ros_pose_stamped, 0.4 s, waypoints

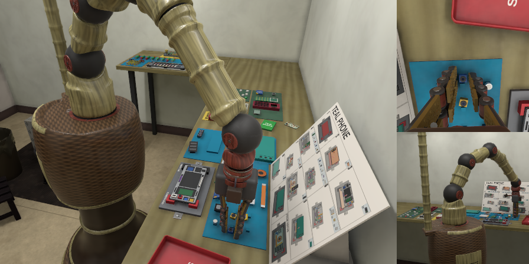R 239 -627 22, 0 0 -100, -74 67 0, 20. Camera -65 -991 577, 42 75 -51, 88 -48 2
pose: {position: {x: 0.2386, y: -0.6266, z: 0.0218}, orientation: {x: -0.408, y: 0.913, z: -0.001, w: 0.001}}
gripper: {position: 0.0200}

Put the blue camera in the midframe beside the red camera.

pose: {position: {x: 0.2388, y: -0.6267, z: 0.0217}, orientation: {x: -0.408, y: 0.913, z: -0.001, w: 0.001}}
gripper: {position: 0.0090}
